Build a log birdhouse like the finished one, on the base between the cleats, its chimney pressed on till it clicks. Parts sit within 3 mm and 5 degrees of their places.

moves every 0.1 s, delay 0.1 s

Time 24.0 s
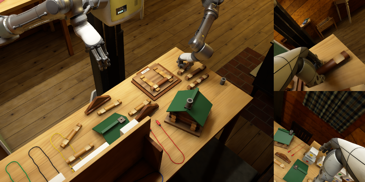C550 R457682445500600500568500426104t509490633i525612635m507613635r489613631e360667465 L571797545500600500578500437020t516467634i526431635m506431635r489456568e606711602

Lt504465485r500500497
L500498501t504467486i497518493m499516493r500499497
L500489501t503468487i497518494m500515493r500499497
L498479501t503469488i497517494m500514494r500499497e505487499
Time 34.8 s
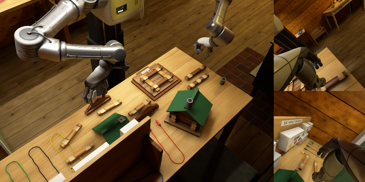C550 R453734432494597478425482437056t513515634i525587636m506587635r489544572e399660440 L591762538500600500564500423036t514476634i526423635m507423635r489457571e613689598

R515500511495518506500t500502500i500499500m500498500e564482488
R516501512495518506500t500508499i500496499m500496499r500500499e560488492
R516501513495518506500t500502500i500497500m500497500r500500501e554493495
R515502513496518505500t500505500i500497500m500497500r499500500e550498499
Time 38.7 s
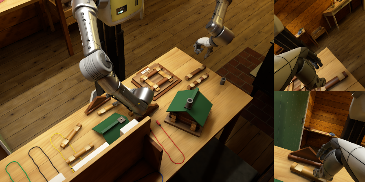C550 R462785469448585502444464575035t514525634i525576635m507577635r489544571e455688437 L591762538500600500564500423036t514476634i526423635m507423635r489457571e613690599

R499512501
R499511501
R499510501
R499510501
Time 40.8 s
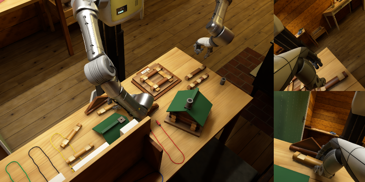C550 R462796469448585502444464574020t516533634i525569635m507569635r489544566e458696440 L591762538500600500564500423036t514476634i526423635m507423635r489457571e613690599

R499495500t503533486m498481491r500501497
R499485500t503533486r500501497
R501472501500503500500t503533486
R502459503500510500500t503533486i498486495r500501498
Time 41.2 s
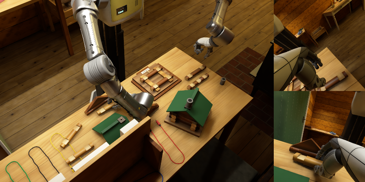C550 R462793469448585501444464574019t516533634i525567634m506569635r489545562e457694439 L591762538500600500564500423036t514476634i526423635m507423635r489457571e613690599

R506452505500515500500t503533486
R510450507500516500500t503532487r500502499
R516452511501516500500t503532487e487471495
R522454516501517500500t502532487i498487496m500482492
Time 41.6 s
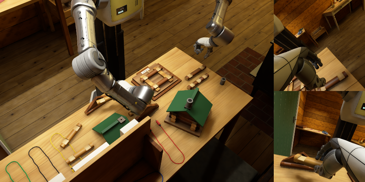C550 R465773471450586510458465584018t516533634i525566634m505569635r489546560e448680435 L591762538500600500564500423036t514476634i526423635m507423635r489457571e613690599

R527459520500517501500t502531487
R530465522500517501500t502531487i499488496
R534469525501517500500t502531488
R536474527501517500500t502530488m501483492
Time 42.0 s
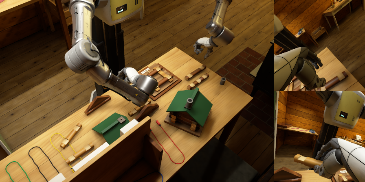C550 R475757478453586521477465591018t516533634i525566635m505569635r489547560e444670434 L591762538500600500564500423036t514476634i526423635m507423635r489457571e613689598

R538478529500517500500t501527489i499493498m501481491
R539484530500517499500t500526490i498494498
R540489531501517499500t500525490i498495498e514503502 Le500501497
R541494531501517499500t500524491i498496498m499481491
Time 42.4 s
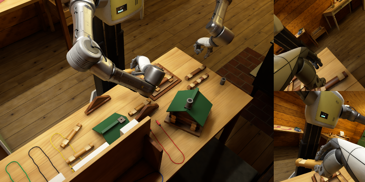C550 R492746490459586532500465594015t516535633i526562634m507570636r489547560e447669434 L591762538500600500564500423036t514476634i526423635m507423635r489457571e613689598

R542499531500517499500t500523491m499482491
R542504532500517499500t500523491
R540510531500517499500t500523491
R539515530500517499500t500525491m500481491
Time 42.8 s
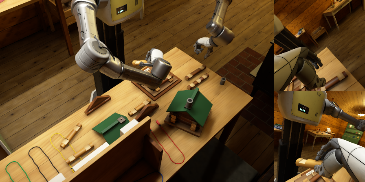C550 R513745506470586542526465590016t516535633i525563634m506570636r489547560e455672435 L591762538500600500564500423036t514476634i526423635m507423635r489457571e613689598

R537522529500517499500t500526489i499494498m500480490
R534529527500517499500t500526489
R529536523500518499500t499526489
R523543518500518499500t499526489
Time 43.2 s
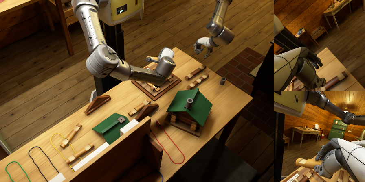C550 R530754518480586548547466581015t516535633i525563634m506570636r489547560e462683439 L591762538500600500564500423036t514476634i526423635m507423635r489457571e613689598

R515546514500517499500t499526489
R508547509499516499500t499526489
R503540504499512499500t499526489
R500529502t499526489
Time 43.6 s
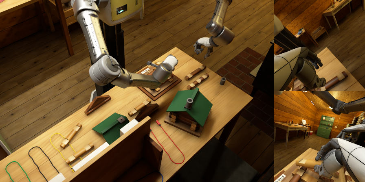C550 R538771524491585551564466569015t516535633i525563634m506570636r489547560e461701443 L591762538500600500564500423036t514476634i526423635m507423635r489457571e613689598

R499517501t499527489
R499508500499501499500t499527489i499492497m500479489
Rt499527489i499491497
R499500500t498527489
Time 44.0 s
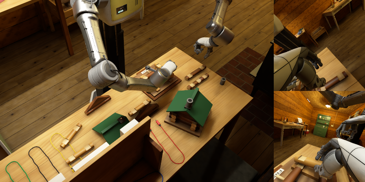C550 R538782525495585552569465564016t516535633i525565634m506570636r489547560e459708445 L591762538500600500564500423036t514476634i526423635m507423635r489457571e613689598

Rt498527489
R499500500500499501500t498527489i498492498
R500500499502498502500t498527489
R501500498504497504500t498526489
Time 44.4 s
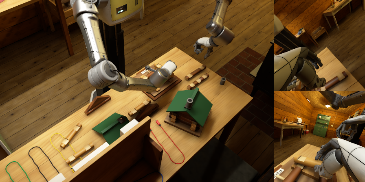C550 R538782525495585552569466564016t516535633i526565634m508570636r489547560e459708445 L591762538500600500564500423036t514476634i526423635m507423635r489457571e613689598

R501501498506496507500t498526490i498493498
R500500498505496507500t498526490
R500499499504497504500t498525490i498494498m497480490
R499500499502499502500t498525490
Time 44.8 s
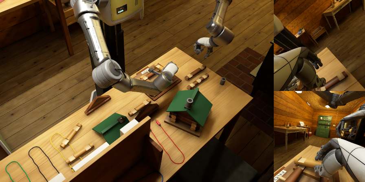C550 R539782524486581557569466564016t516535633i526564634m509570636r489547560e464708447 L591762538500600500564500423036t514476634i526423635m507423635r489457571e613689598

Rt498525490i499495498
R499499501t498525490
Rt498526490i499494498m500480490
Rt498526489m500479489
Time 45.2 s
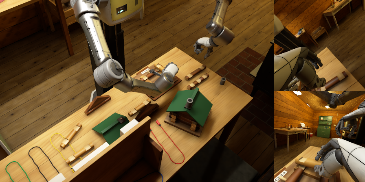C550 R539782524482579559568467565016t516535633i525564634m506570636r489547560e465709448 L591762538500600500564500423036t514476634i526423635m507423635r489457571e613689598

R499500500501499502500t497519493i499498499m500482491
R499502500504497504500t496517494i500499500m500483492
R500504500506496505500t496518494
R500504499506496506500t496519494
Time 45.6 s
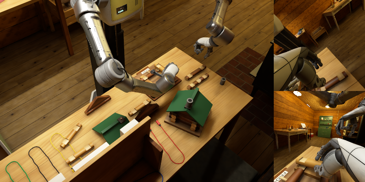C550 R539783524480577560568467565016t516535633i525564634m506570635r489547560e467709449 L591762538500600500564500423036t514476634i526423635m507423635r489457571e613689598

R500504500505497505500t496519494m500483492
R499504500t496520493
R498505501t496519493
R498505500t496519493
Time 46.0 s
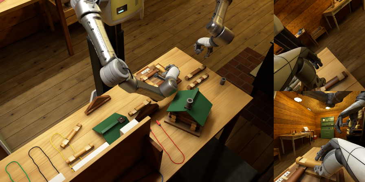C550 R539785524471570565567467566016t516534634i526563634m506569635r489547560e471712452 L591762538500600500564500423036t514476634i526423635m507423635r489457571e613689598

R498505500t496519493m500484492
R498506501t496523491i499496498m500482491
R499499501t497527490i498493498m499480491
Rt497527489m499481492
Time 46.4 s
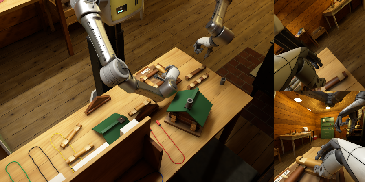C550 R539786524471570566567466566017t516534633i526565634m507569634r489547560e471713453 L591762538500600500564500423036t514476634i526423635m507423635r489457571e613689598

Rt497528489
Rt497528489i499494498
Rt497528489
R498499500t497528489
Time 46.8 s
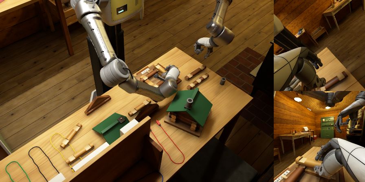C550 R539786524471570565568467566017t516534634i526564635m508569634r489547560e471712452 L591762538500600500564500423036t514476634i526423635m507423635r489457571e613689598

R498496500t497527489i499495498
R498491500500501499500t497524492i499497499m498484493
R498490500t496520493i499499499m498485493
Rt496520493
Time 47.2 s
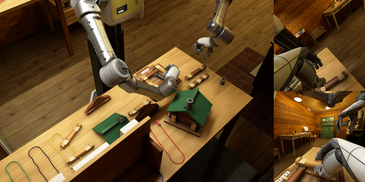C550 R539784524471570565568467566017t516534633i526564634m509569635r489547560e470711451 L591762538500600500564500423036t514476634i526423635m507423635r489457571e613689598

Rt496520493
Rt496521493i500498500
Rt496522492i500497500m498484493
R500500500499499502500t496522492
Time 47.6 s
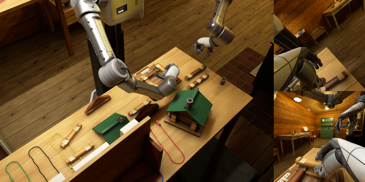C550 R538783524472570565568466565017t516533634i525564634m508569634r489547560e470711451 L591762538500600500564500423036t514476634i526423635m507423635r489457571e613689598

R501502500498497507500t496522492
R502503501498497508500t496522492
R502504501t497523491i499498499m500483492
R500505501t496521492i499499499m500484493
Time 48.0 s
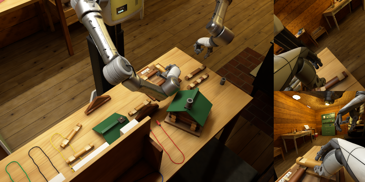C550 R539784524465569563568473568017t516534633i526564635m506569635r489547560e475709452 L591762538500600500564500423036t514476634i526423635m507423635r489457571e613689598

R499505500t496521492
R498503500t496521493
R498502500t496522493i500497500
R498502499t497525490i499495499m499482492
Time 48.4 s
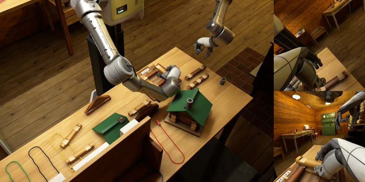C550 R539786524464569563568473568017t516534633i525565634m507569635r489547560e475710453 L591762538500600500564500423036t514476634i526423635m507423635r489457571e613689598

R497502499t498529488i499493498m498481491
Rt498532486i499492497m498479490
R498500500t497525491i499496499m499482492r500500499
R499500501t495520493i500499499m500483492
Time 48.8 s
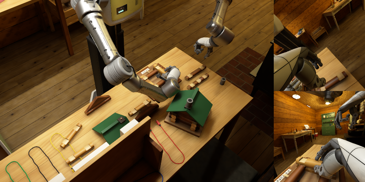C550 R539787524464569563568473568016t516535633i526564634m506569635r489547560e475711453 L591762538500600500564500423036t514476634i526423635m507423635r489457571e613689598

R500501501t495520493
R500501501t495519493
R499501501t496523492i499498500r500500501
Rt497528489i499495499m499480491
Rt498531486i498493498m499478489
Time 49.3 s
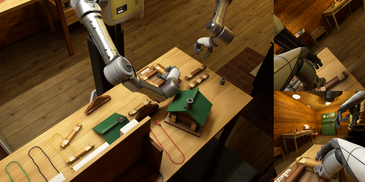C550 R539787524464569563568473568017t516534633i526564634m507569635r489547560e475711454 L591762538500600500564500423036t514476634i526423635m507423635r489457571e613689598

R499502501t498531486
Rt497531487
R499501501499500500500t497530487
Rt497530488
Rt497529488i499494498m498479490
R499498501t497528488
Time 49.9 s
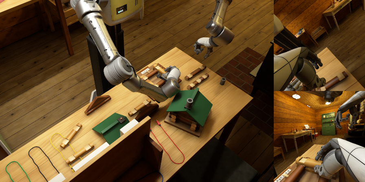C550 R539787524464569563568474568016t516535633i526564634m507569635r489547560e475711454 L591762538500600500564500423036t514476634i526423635m507423635r489457571e613689598

R499492501t497528489m499480490
R499488501t496527489i499495499
R499488501500500500500t495523491i499498499m501480490
R499492500t494517494i500502500m500483492
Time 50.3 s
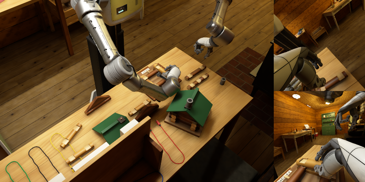C550 R539784524464570562568474568015t516535633i526563634m506570635r489547560e475709452 L591762538500600500564500423036t514476634i526423635m507423635r489457571e613689598

R499496500t494517494
Rt494518494
Rt493515495i500501501m500485493
Rt494511496i499497499m500488495
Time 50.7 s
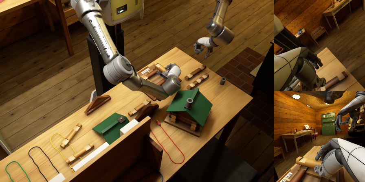C550 R539783524464569562568474568017t516534633i526564634m506570635r489547560e475707452 L591762538500600500564500423036t514476634i526423635m507423635r489457571e613689598

Rt494512496
Rt494516494i499495498m499487494
R498499501t495521493i499496498m499485493
Rt495523492i499495498m499484493
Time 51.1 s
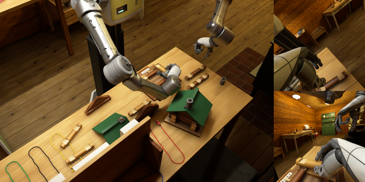C550 R539783524464569562568474568017t516533633i525563634m507569635r489547560e475707452 L591762538500600500564500423036t514476634i526423635m507423635r489457571e613689598

R498499500t495522492
Rt495522492
Rt495522492
Rt494522492
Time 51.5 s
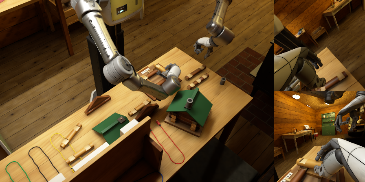C550 R539782524464569562568474568016t516534633i525563633m506569635r489547560e475707452 L591762538500600500564500423036t514476634i526423635m507423635r489457571e613689598

R499502500503499502500t494522492
R499504500506498504500t494522492
R499505500t494522492
R499505499t494522492
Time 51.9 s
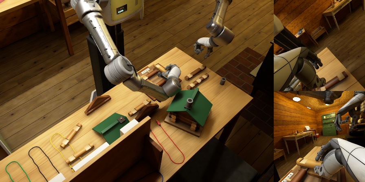C550 R539783524461565565568473568016t516534633i525563633m506569635r489547560e476710454 L591762538500600500564500423036t514476634i526423635m507423635r489457571e613689598

R498505499t494522492
R497504500t493522492
R498503501t493522492
R500502501t493522492
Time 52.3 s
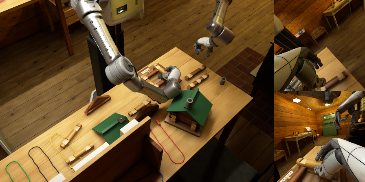C550 R539785524460565565568473568016t516534633i525563633m506569635r489547560e476712455 L591762538500600500564500423036t514476634i526423635m507423635r489457571e613689598

R500501502t493522492i499496499
R500500502t493522492
R500500501t493522492
Rt493523491i499495498m500483492
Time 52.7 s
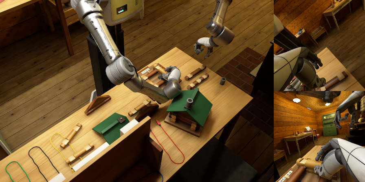C550 R539787524460565565568473568016t516534633i525562633m506569635r489547560e477712456 L591762538500600500564500423036t514476634i526423635m507423635r489457571e613689598

R498501500t494527489i499493497m500482491
Rt494530488i499492497m500480491
R498501500t495531487i499490497m500479490
R498502500t494531487
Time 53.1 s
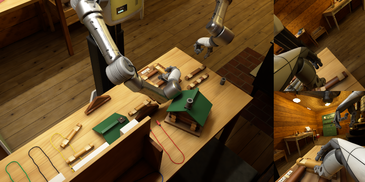C550 R539787524461564565568473568016t516534633i525562633m506569635r489547560e477713456 L591762538500600500564500423036t514476634i526423635m507423635r489457571e613689598

Rt494531487i498491497
Rt494531487i498492497m498480491
Rt494530487i498493497m498481491
Rt494529488i498494497m498482491
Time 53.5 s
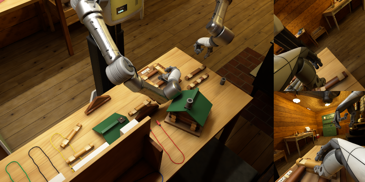C550 R539787524461564566568472568016t516534633i526562633m508569635r489547560e477713456 L591762538500600500564500423036t514476634i526423635m507423635r489457571e613689598

R498500501t494528489i498494498
R498495501t493527489
R498489500t494528488
R498487500t494529488m499481491
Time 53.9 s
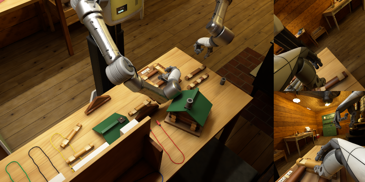C550 R539786524461564566568473568016t516534633i525562634m507569635r489547560e477712455 L591762538500600500564500423036t514476634i526423635m507423635r489457571e613689598

R498490500t493528488i499493497
R499494501t493528489
R499497501t493528489i499494497m498482491
Rt493528489
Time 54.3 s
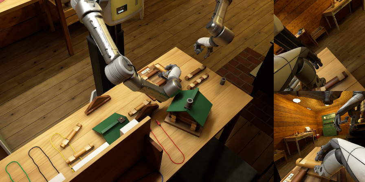C550 R539783524461565565568473568016t516534633i525562633m508569635r489547560e476709454 L591762538500600500564500423036t514476634i526423635m507423635r489457571e613689598

Rt493528489i498495498
Rt493528488i498494498m499481491
R499501500501501500500t493529488
R499503499501502499500t493529487i499493497m500480490
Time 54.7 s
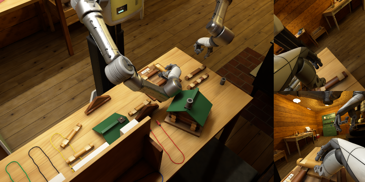C550 R539782524461565565568473568015t516534633i525562633m506569635r489547560e476709453 L591762538500600500564500423036t514476634i526423635m507423635r489457571e613689598

R498505499t493530487i499492497
R497505499500501500500t493530487
R498505500t493530487
R499504500t493530487
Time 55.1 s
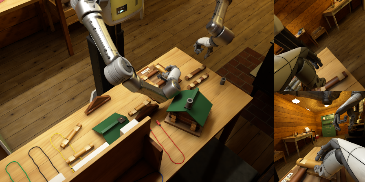C550 R539785524462564567569472566015t516534633i525562633m506569635r489547560e475711454 L591762538500600500564500423036t514476634i526423635m507423635r489457571e613689598

R499502501t493530487
R499501501t493530487
R500501502t493530487
Rt492529488i498493498
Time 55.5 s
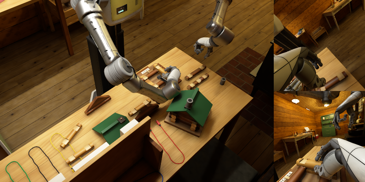C550 R539786524462564567569472566015t516534633i525562633m506569635r489547560e475713455 L591762538500600500564500423036t514476634i526423635m507423635r489457571e613689598

R500500501t492529488
Rt492529488
R498501500t492528488
R498501499t492528488i499494497
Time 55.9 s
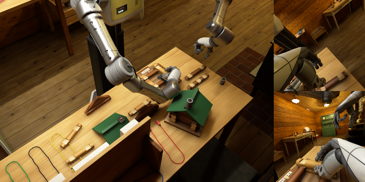C550 R539786524462564567569472566015t516534633i525562634m506569635r489547560e476713455 L591762538500600500564500423036t514476634i526423635m507423635r489457571e613689598

R498501499t491527488m499481490
R498502500t491527489
Rt491528489m499480490
Rt492529487i498492497m500479489
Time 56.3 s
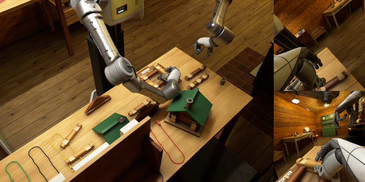C550 R539787524462564567569472566015t516534633i525562633m506569635r489547560e476713455 L591762538500600500564500423036t514476634i526423635m507423635r489457571e613689598

Rt492530487
Rt492530487
R498500500t491530487
R498495500t491530487
R499489500t491530487
R499487500t491530487
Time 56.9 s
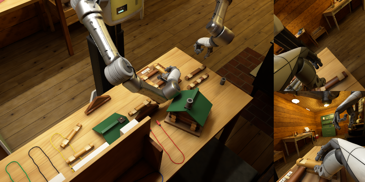C550 R539786524462564567570472566015t516534633i525562633m507569635r489547560e475713455 L591762538500600500564500423036t514476634i526423635m507423635r489457571e613689598

R498489501t491530487
R498494501t491530487
Rt491530487
Rt491530487
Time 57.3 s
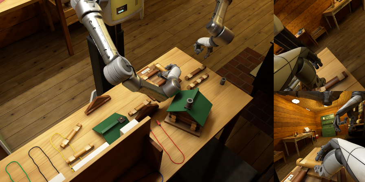C550 R539782524462564567569472566015t516534633i525562633m507569635r489547560e475710453 L591762538500600500564500423036t514476634i526423635m507423635r489457571e613689598

Rt491530487
Rt491530487
R499502500t491530487
R499504500501499500500t491530487
R499505501t491530487
R499505501501499500500t491530487i499492497
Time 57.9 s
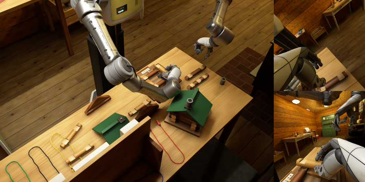C550 R539784524462564567569472567015t516534633i525562633m507569635r489547560e475711454 L591762538500600500564500423036t514476634i526423635m507423635r489457571e613689598

R499504500t491530487
R498504500t491530487
R498503500t491530487
R499502500t491530487
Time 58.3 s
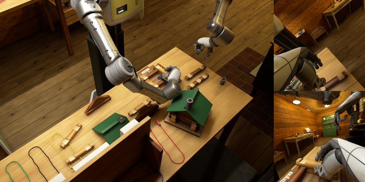C550 R539786524461563567569471567015t516534633i526562633m507569635r489547560e476713455 L591762538500600500564500423036t514476634i526423635m507423635r489457571e613689598

R499502501t496524491i499494498m499483491
Rt496509497i499498499m500493497
Rt500499500i500501500m501500500
Rm500501500
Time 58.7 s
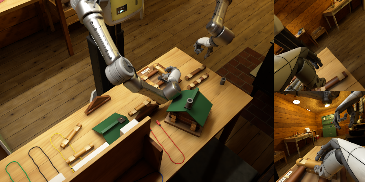C550 R539787524461563567569471567016t516534633i525562633m507570635r489547560e476714456 L591762538500600500564500423036t514476634i526423635m507423635r489457571e613689598

Ri500502500
Rt500500499m500501500
Rt500499500i500502501m500501500
Rt499495500i501507501m500505500r500499502
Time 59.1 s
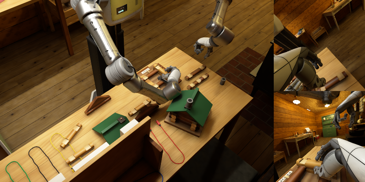C550 R539787524461563567569471567020t516532633i525564633m507572635r489547560e476714456 L591762538500600500564500423036t514476634i526423635m507423635r489457571e613689598

R499498500t499493501i500510502m500506500r500500504
Ri500509501m500504500r500497508
Ri500506501r500497508
Ri500503501
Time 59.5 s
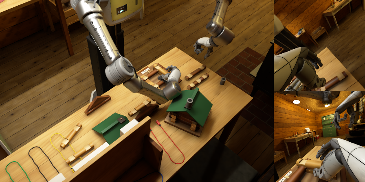C550 R539787524461563567569471567034t514525634i526574635m507577635r489545566e476714456 L591762538500600500564500423036t514476634i526423635m507423635r489457571e613689598

Ri500502500
R498499500i500501500r500500503
R498492501i500501500r500500503
R498481501r500500503
